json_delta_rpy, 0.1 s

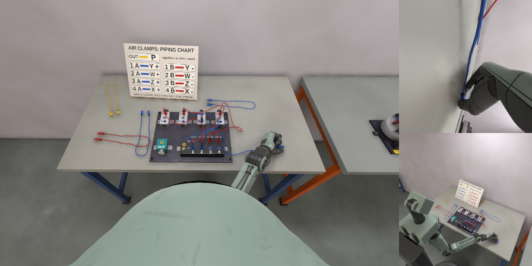R 557 -410 13, 8 -87 -50, 100 8 3, 9, tips 18 36 148, 21 76 150, 8 53 89, -13 48 79. Base. Head 0 56. Camera 100 0 811, 56 0 -83, 0 -100 0

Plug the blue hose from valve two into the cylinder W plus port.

{"arm": {"thumb": {"thumb_x": 1.0, "thumb_y": 2.1, "thumb_z": -0.1}}}
